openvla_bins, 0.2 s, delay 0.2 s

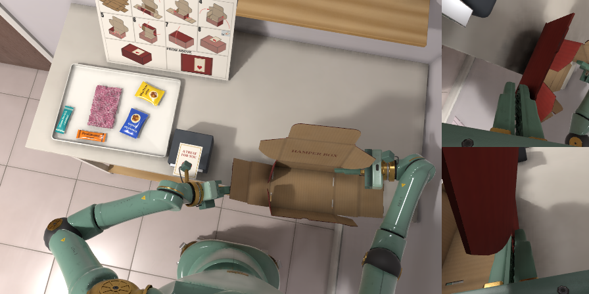R 357 65 1074, -93 0 37, 10 -96 25, 2. L 28 129 1058, 77 1 63, 61 -27 -74, 4. Base. Camera 1923, -1 -22 -98

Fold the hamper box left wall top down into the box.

128 128 128 128 128 128 0 147 126 117 128 139 143 116 128 128 128
